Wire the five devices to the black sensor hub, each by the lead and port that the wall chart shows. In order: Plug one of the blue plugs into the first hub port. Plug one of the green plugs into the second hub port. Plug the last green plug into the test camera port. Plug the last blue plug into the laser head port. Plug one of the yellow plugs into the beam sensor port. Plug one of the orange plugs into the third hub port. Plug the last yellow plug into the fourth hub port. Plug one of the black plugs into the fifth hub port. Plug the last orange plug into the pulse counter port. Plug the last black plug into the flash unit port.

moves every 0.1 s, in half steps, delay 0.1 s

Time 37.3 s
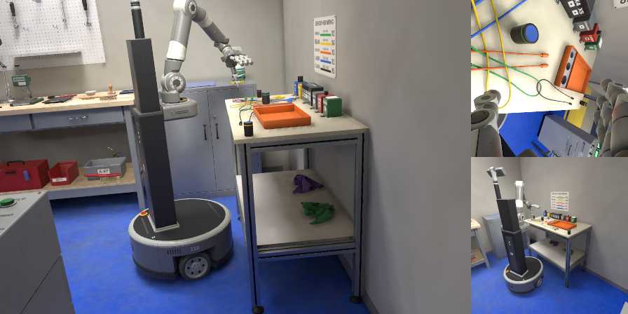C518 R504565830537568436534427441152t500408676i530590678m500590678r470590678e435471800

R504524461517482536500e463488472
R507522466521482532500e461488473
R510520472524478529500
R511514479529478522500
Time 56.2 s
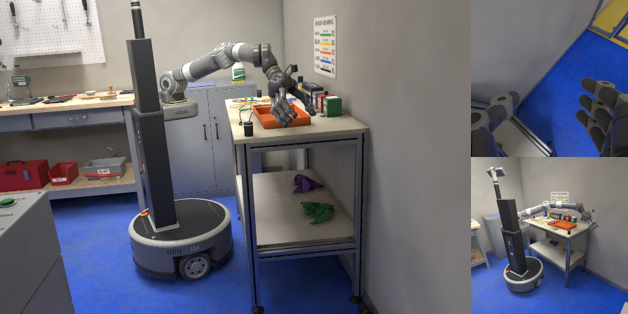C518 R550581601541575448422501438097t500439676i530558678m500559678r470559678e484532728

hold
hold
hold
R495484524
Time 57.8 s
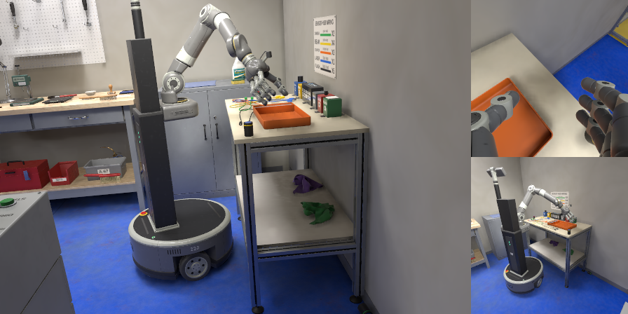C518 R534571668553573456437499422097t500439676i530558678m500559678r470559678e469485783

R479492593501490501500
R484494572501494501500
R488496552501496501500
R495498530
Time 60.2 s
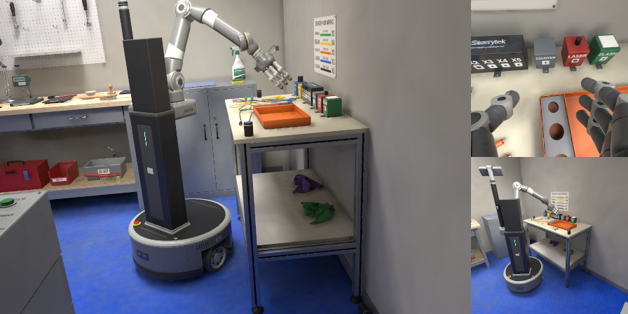C518 R556569772567574496494499400097t500439676i530558678m500559678r470559678e434474817

B500500580
B500500580
B500500579
B500500576
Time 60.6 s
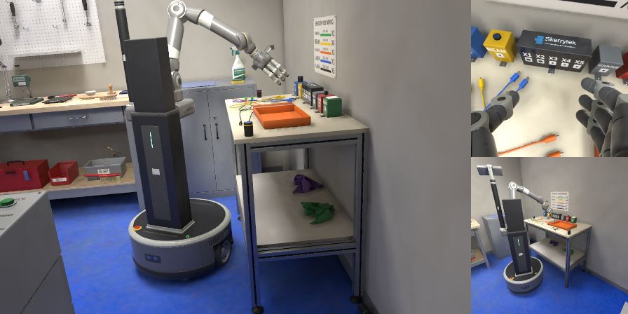C518 R553569812566574512519499402097t500439676i530558678m500559678r470559678e423474825

B500500573
B500500568
B500500564
B500500558
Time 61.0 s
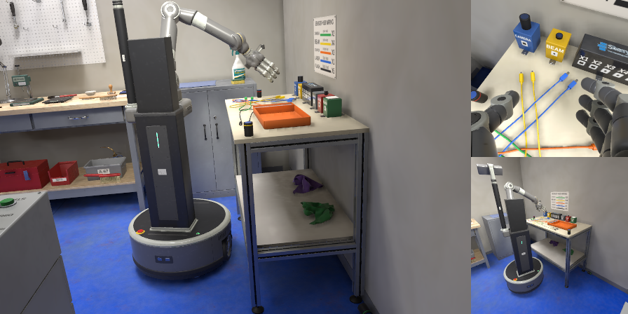C518 R542569846562574527540499408097t500439676i530558678m500559678r470559678e412474830

R501500499 B500500552
B500500546
B500500539
B500500532
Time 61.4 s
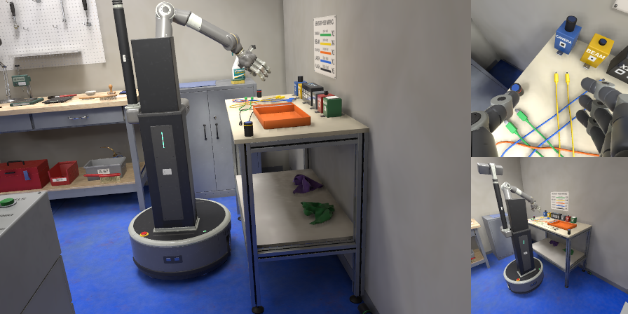C518 R530569867557574536554499416097t500439676i530558678m500559678r470559678e403474832

B500500524
R500500497 B500500516
R502500496 B500500508
B498500502
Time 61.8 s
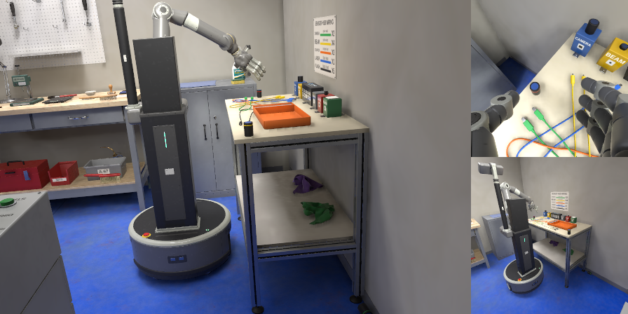C518 R523569875555574540560499420097t500439676i530558678m500559678r470559678e399474832

B495500499
B489500499
R500498500500502500500 B483500499
B478500500
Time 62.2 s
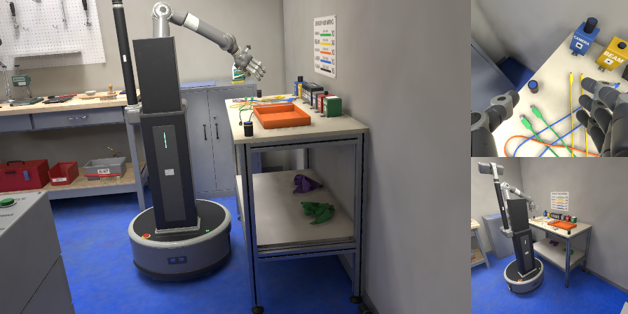C518 R524570872555574540559499420097t500439676i530558678m500559678r470559678e399474829

B473500500
B468500500
B463500499
B459500500
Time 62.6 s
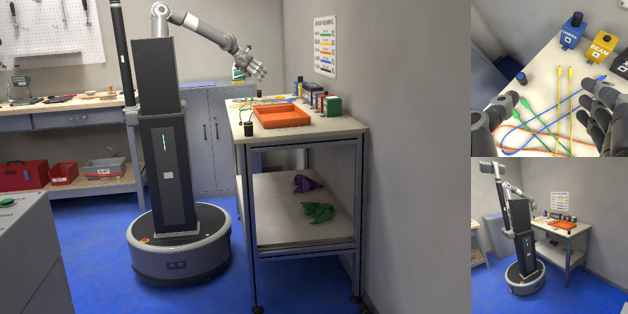C518 R524569859555574539559499419097t500439676i530558678m500559678r470559678e399475818

B454500500
B450500500
B446500500
B442500500
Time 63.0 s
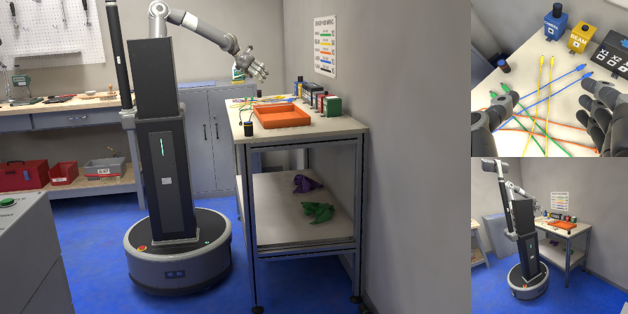C518 R525569838555574539559499419097t500439676i530558678m500559678r470559678e400475798

B439500499
B437500499
B434500500
B432500500
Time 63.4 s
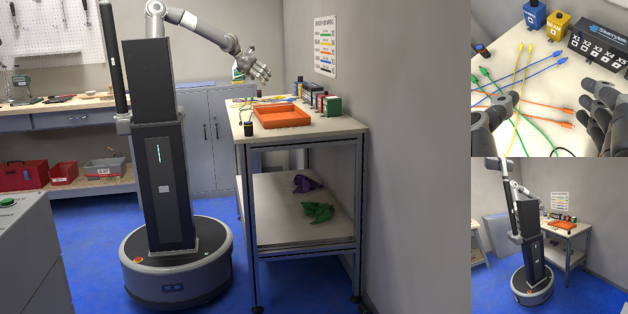C518 R527569810555574539559499419097t500439676i530558678m500559678r470559678e401475771

B431500500
B429500500
B428500500
B428500499
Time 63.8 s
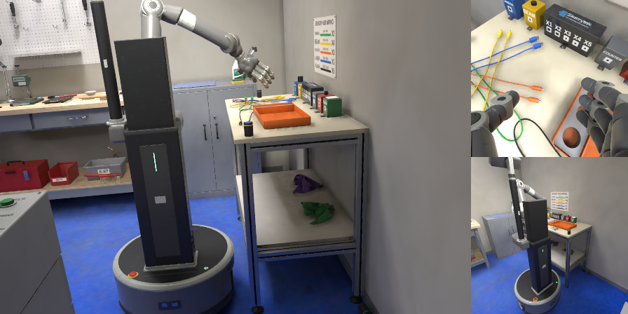C518 R528569779555574539559499419097t500439676i530558678m500559678r470559678e403475740

B428500499
B428500500
B429500500
B430500500
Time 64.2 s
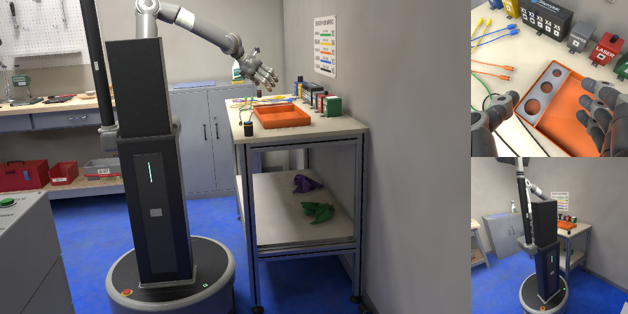C518 R530569746555574539559499419097t500439676i530558678m500559678r470559678e404475707

B432500500
B434500500
B436500499
B439500499
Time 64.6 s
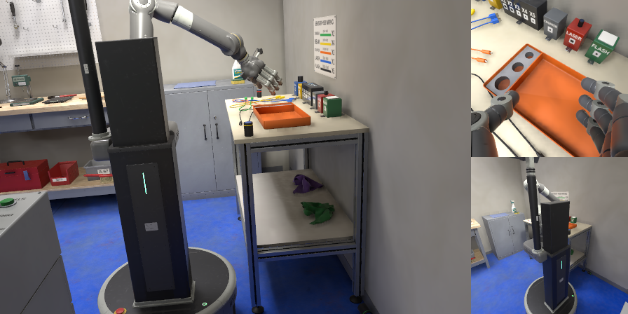C518 R531569716555574539559499419097t500439676i530558678m500559678r470559678e406475677

B443500500
B446500500
B450500500
B454500500
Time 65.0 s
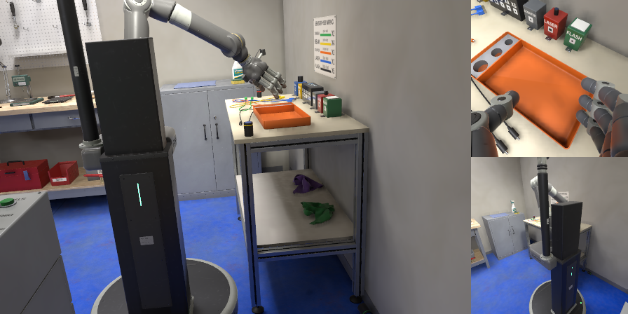C518 R532569690555574539559499419097t500439676i530558678m500559678r470559678e407474651

B458500500
B462500500
B467500500
B473500500
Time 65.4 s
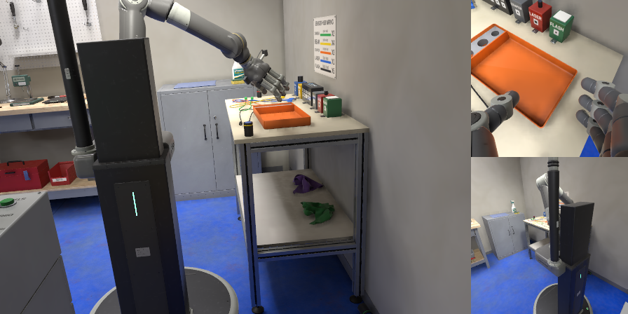C518 R533569672555574539559499419097t500439676i530558678m500559678r470559678e408474631

B478500500
B484500500
B489500500
B494500500
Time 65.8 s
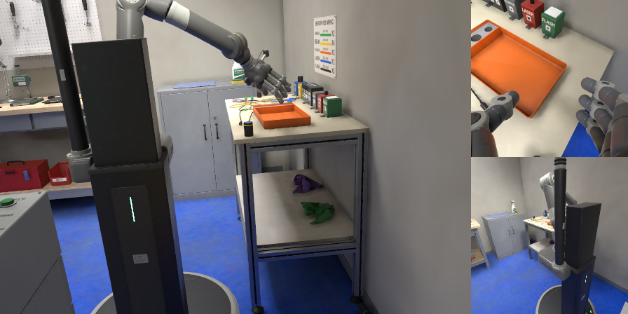C518 R533569663555574539559499419097t500439676i530558678m500559678r470559678e408474621

hold
B499500500
hold
B498500500
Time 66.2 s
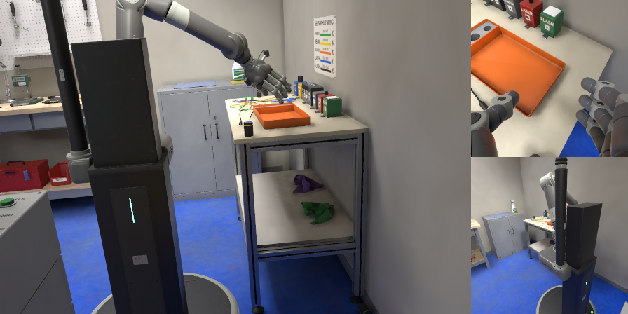C518 R533569662555574539559499419097t500439676i530558678m500559678r470559678e408475620

B496500500
B495500500
B495500500
B494500500
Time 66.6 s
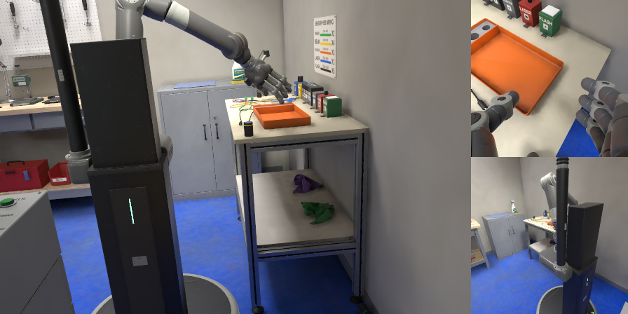C518 R533569660555574539558499419097t500439676i530558678m500559678r470559678e408475618

B493500500
B493500500
B492500500
B491500500
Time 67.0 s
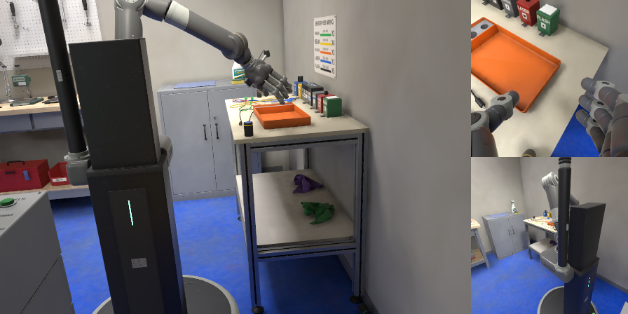C518 R534569657555574539558499419097t500439676i530558678m500559678r470559678e408475615

B491500500
B491500500
B490500500
B490500500
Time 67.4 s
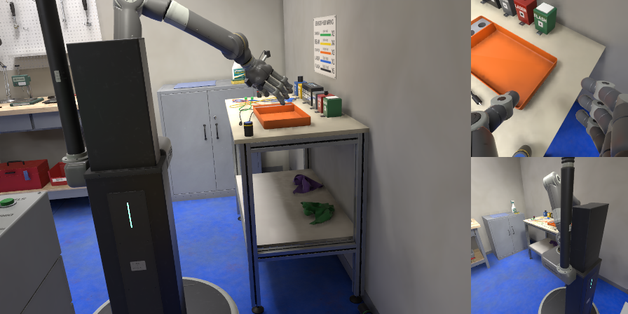C518 R534569653555574539558499419097t500439676i530558678m500559678r470559678e408475611

B489500500
B489500500
B490500500
B490500500
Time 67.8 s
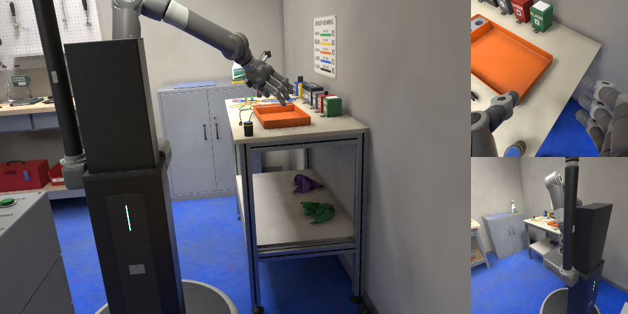C518 R534569648555574539558499419097t500439676i530558678m500559678r470559678e409475607

B490500500
B490500500
B490500499
B490500499
